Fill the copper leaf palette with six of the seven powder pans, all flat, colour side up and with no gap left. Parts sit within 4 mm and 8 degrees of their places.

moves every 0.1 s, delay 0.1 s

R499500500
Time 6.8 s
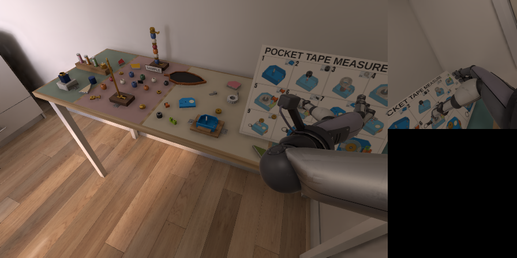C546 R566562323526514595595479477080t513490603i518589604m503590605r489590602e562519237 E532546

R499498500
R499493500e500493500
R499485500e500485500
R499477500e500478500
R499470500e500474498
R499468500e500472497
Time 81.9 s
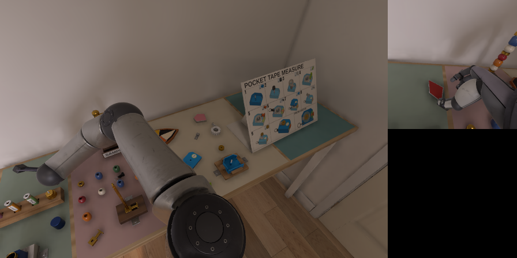C546 R376654345444583506511500599032t513509604i513570606m505537562r492534555e460576324 E421546

hold
hold
hold
R497503500t500501500
R494507500
R491512501
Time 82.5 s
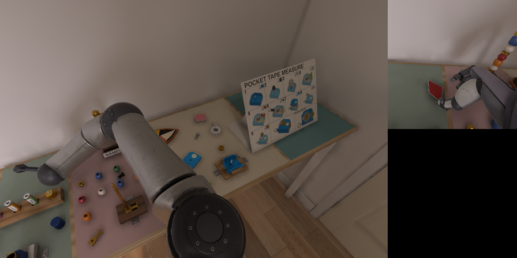C546 R376654346444583506511500599031t513509604i513570606m505537562r492534555e460576324 E421546

R489514501
R488515501
R488514501
R490512501
R492509501t500504500i500497500
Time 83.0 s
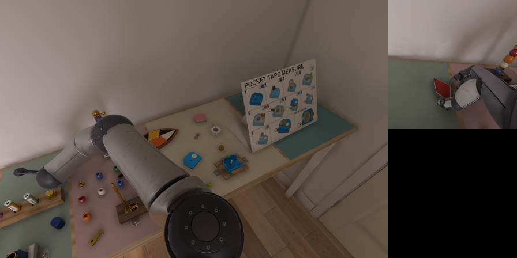C546 R371661347444583506511500599031t513509604i513570606m505537562r492534555e454582319 E421546

R495506500t500512500i500489500
R497503500i500489500
Rt500502500i500498500
Rt500505499i501494499m500500499r500500499
R500500499t500509498i501491498m500500497r500500497
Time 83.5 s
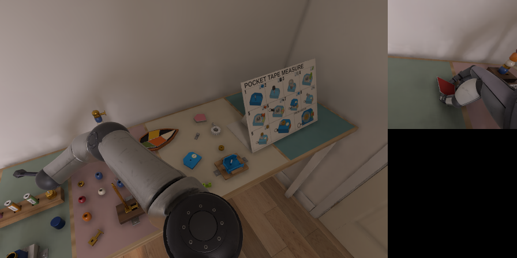C546 R369663347444583506511500599019t513517604i513562606m505537562r492534555e453584317 E421546

hold
Rt501510498i501491498m500500497
Rm500500497r500500498
Rr500500498
Rm500500497r500500498
R500496499
R501492499m500500498r500500498
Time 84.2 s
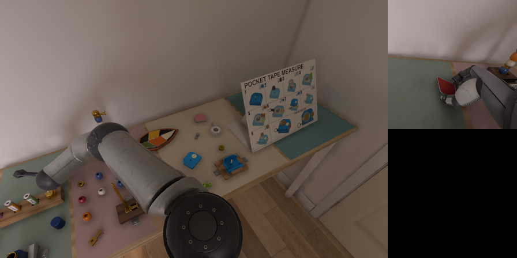C546 R369663347444583506511500599017t513519604i513561605m505537556r492534551e453585317 E421546

R503485498500501500500m500500498
R506479496500502500500
R516472496500506500500m500501498r500501498
R530467497500512501500
R542466500500517501500
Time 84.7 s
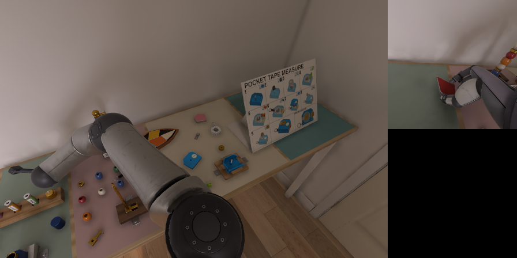C546 R372656346444583508515500599018t513519604i513561605m505537554r492535548e455580319 E421546

R549471503500520501500
R550478506500522501500r500501499
R550484508500523501500e526494516
R549488509501523500500
R548490511501523500500
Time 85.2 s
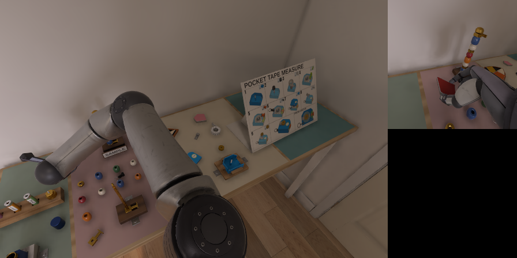C546 R392645349448582525544501590018t513519604i513561605m505538553r492536547e466571328 E421546

R547493512501523500500
R547495514501523501500
R546497515501523501500
R545498516501523500500
R544500517501523500500
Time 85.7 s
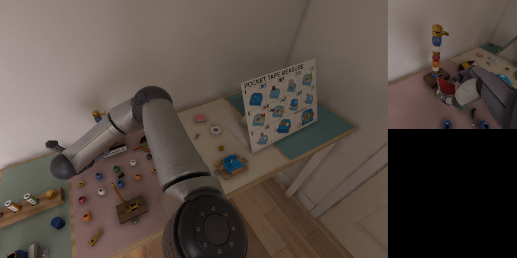C546 R415643356460581543573500568018t513519604i513561605m505538553r492536547e478571333 E421546

R543502519501523500500
R542504521501523500500
R541506523501523500500
R540509526501523500500
R538512529501523500500
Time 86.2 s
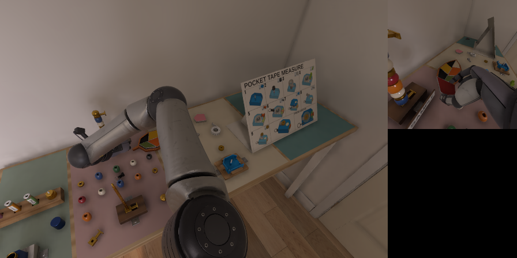C546 R431645365474580554591500542018t513519604i513561605m505538553r492536547e484573335 E421546

R533515534501522500500
R526519537501520500500
R517521537501515500500
R507521532501510500500
R500517525501506500500
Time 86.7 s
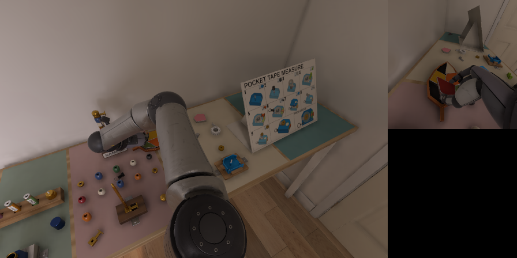C546 R444653381492579560599500514018t513519604i513561605m505538553r492536547e483577335 E421546

R497511516
R497506509
hold
hold
hold
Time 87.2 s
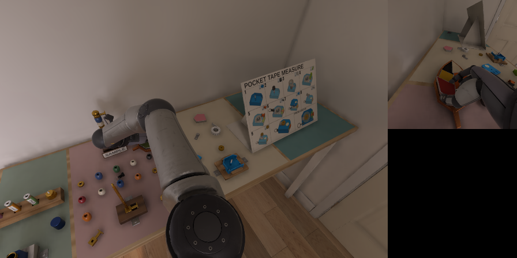C546 R443657387494579561599500511018t513519604i513561605m505538553r492536547e477580333 E421546

R500499499
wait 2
R500500500
R500501501500501501500
R500503501
R500504500
R500504499
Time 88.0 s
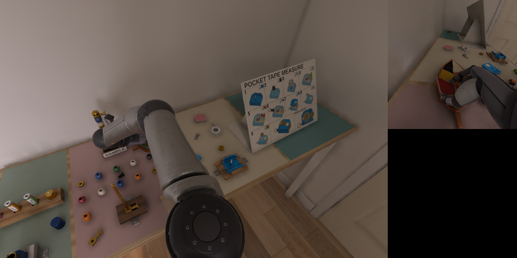C546 R443658388494579561600500510018t513519604i513561605m505538553r492536547e477581333 E421546

R501503499
hold
R502500498500499500500
R503500498
R503499497500498500500
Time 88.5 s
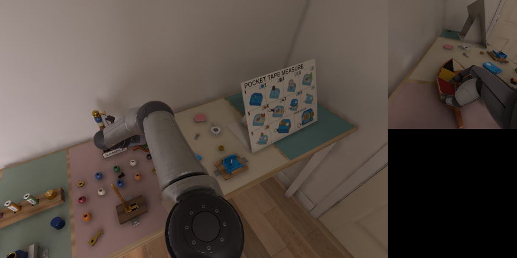C546 R443660387493579561599500510018t513519604i513561605m505538553r492536547e476582333 E421546

R503499498499498499500
R502499498499498498500
R501500499498499495500
R499500499497500493500
R498501499497500492500
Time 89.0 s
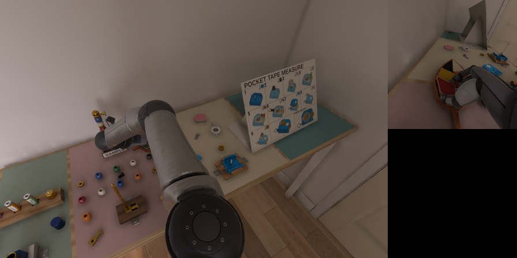C546 R444660387495580559599497513018t513519604i513561605m505538553r492536547e477581333 E421546

R498500498497500493500t501507499i500493499
R499500498t500502500i500498500
Rt500499500i500501500
R500500499t500498500i500502500
Rt500497500i500503500
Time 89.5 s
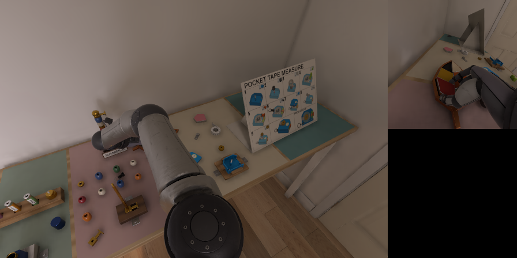C546 R444660387501582557599490513020t513517604i513562605m505538553r492536547e473583331 E421546

Rt500497500i500503500
Ri500503500
Ri500503500
Ri500503500
hold
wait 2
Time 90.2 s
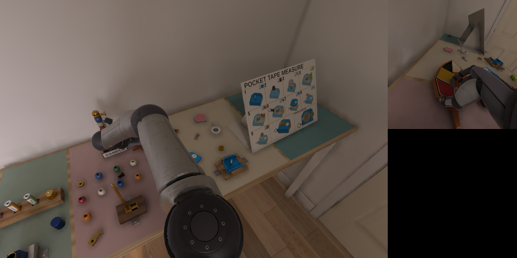C546 R444660387501582557599490513025t513514604i513566605m505538553r492536547e473583331 E421546

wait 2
R502494496502500502500i499500500
R504488492504499505500
R504482487i500499500m500499503r500499502
R503477482502497503500t500496500i500502500m500499506r500498505
R496469473500492501500m500499506r500498507e529486509
R489461464499487501500m500500505e531484508
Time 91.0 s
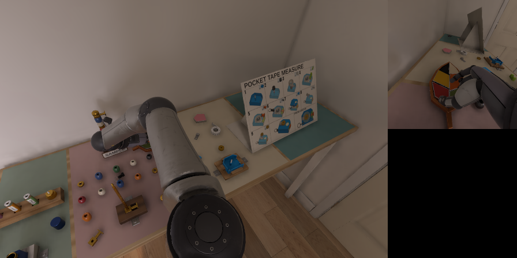C546 R445654382496580560599494515027t513512604i513567605m505537557r492534550e481577335 E421546

R482456457498483502500m500500504r500500504e530487507
R478456454498481502500e522487504
R475458453498480502500
R473460454498479501500r500500501
R474464457498480501500
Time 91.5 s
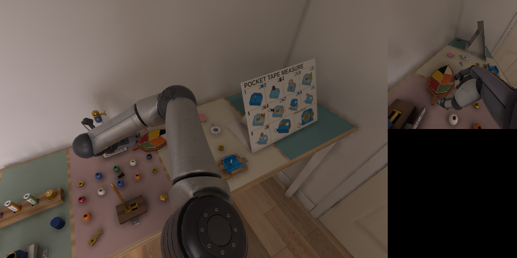C546 R435637364478582554591498540029t513510604i513568605m505537562r492534555e490572337 E421546

R477469462498482501500
R482477471498486501500
R488484481499490500500
R493492490
R497496495
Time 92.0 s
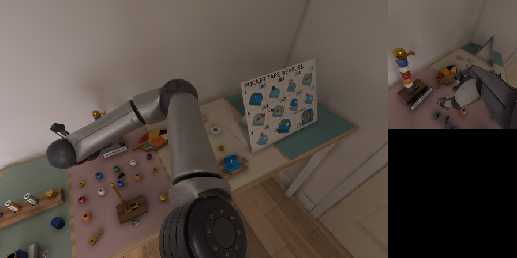C546 R427626351467583546581500559030t513510604i513568605m505537562r492534555e490569336 E421546

hold
hold
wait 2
R497500500500499501500
R492502501499496502500
R485504502499493504500
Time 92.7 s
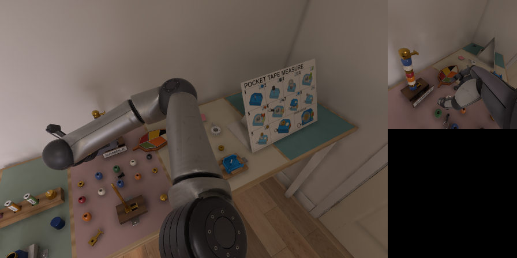C546 R426625350465582545579500561030t513510604i513568605m505537562r492534555e490568336 E421546

R478505503499490505500e495495498
R471505504499487507500e493492497
R465504505499483508500e491489496
R460503505500480509500e492488496
R456501506500477510500e491487495
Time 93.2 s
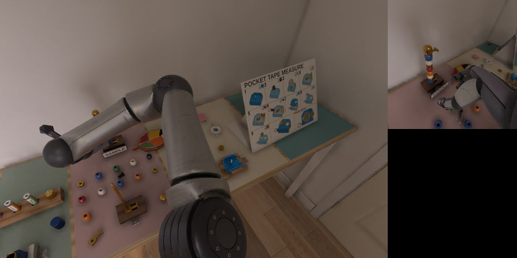C546 R414628352451580536566508574030t513510604i513568605m505537562r492534555e487566335 E421546

R453498506501473510500e491485494
R451494505502470509500e491483493
R452489504503467508500e491481492
R455485503504465507500e492479491
R459480501506463506500e494479491
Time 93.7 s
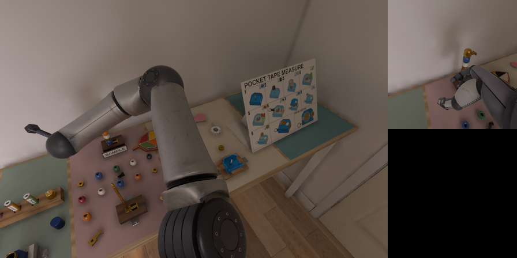C546 R393626354431571512529512595030t513510604i513568605m505537562r492534555e483559332 E421546

R465477500507462504500e494477489
R472474498508461502500e495476488
R481472498509461500500e497475487
R490470497510462498500e498476487
R499470497510464496500
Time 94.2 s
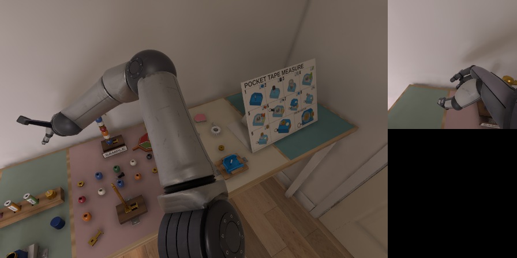C546 R380616353431569479473502596030t513510604i513568605m505537562r492534555e480549327 E421546

R507470497509466494500
R513471498509469492500
R519472499508471491500
R523473500507474490500
R526475500506477490500e502483488
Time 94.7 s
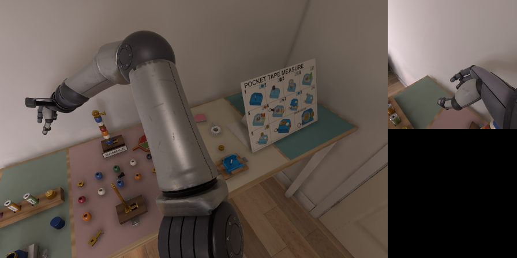C546 R385604352454579461431496572030t513510604i513568605m505537562r492534555e480539322 E421546

R526477501505481491500e502484488
R524479501504485492500
R521483501504488493500
R517487500503491494500
R512491500502494496500
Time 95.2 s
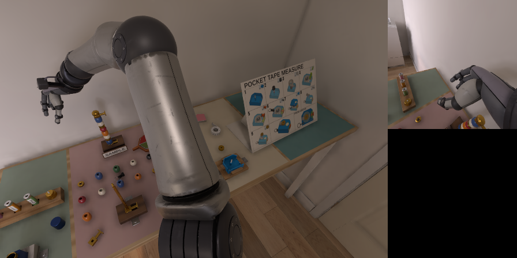C546 R396596353474587457415501552030t513510604i513568605m505537562r492534555e482533317 E421546

hold
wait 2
R500499498
hold
B499499500
B497496498
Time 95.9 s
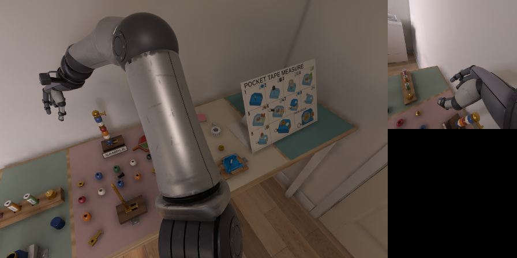C546 R398595353478588457413502549030t513510604i513568605m505537562r492534555e482532316 E421546

B494492496
B489486493
B485480490
B481475487
B477470485
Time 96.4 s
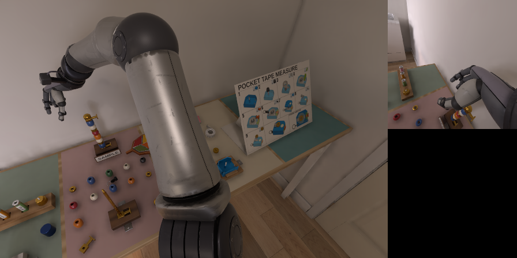C546 R398595353478588458413502549030t513510604i513568605m505537562r492534555e483532317 E421546

B473465483
B470461481
B467457479
B464454477
B461451475
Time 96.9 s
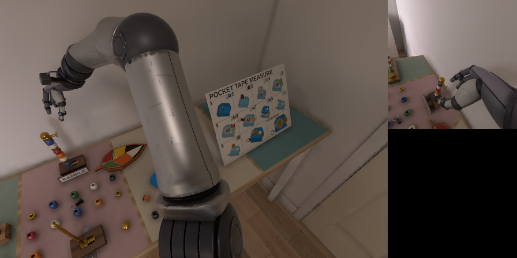C546 R398595353478588457413502549030t513510604i513568605m505537562r492534555e483532317 E421546

B459448473
B457446472
B456444472
B455443471
B454442471
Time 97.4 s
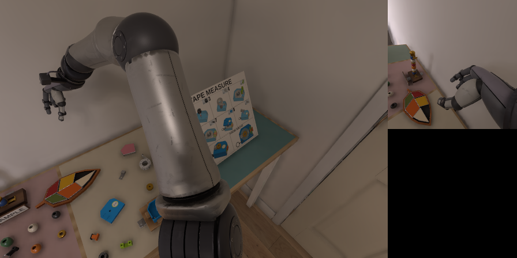C546 R398595353478588457413502549030t513510604i513568605m505537562r492534555e483532316 E421546

B454442471
B454443471
B455444471
B457445472
B458447473
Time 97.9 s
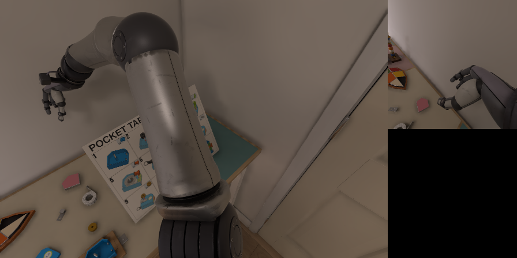C546 R398595352478588457413502549030t513510604i513568605m505537562r492534555e482532316 E421546

B460449474
B462452476
B465456478
B468459479
B472463481
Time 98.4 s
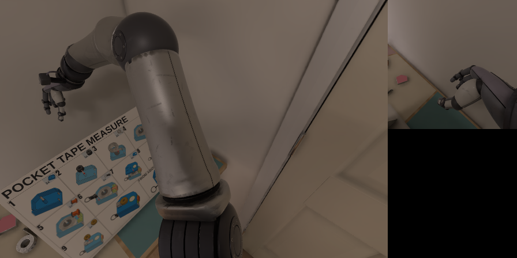C546 R398595352478588457413502549030t513510604i513568605m505537562r492534555e482532316 E421546

B475468484
B479473487
B483477489
B487482491
B491488494
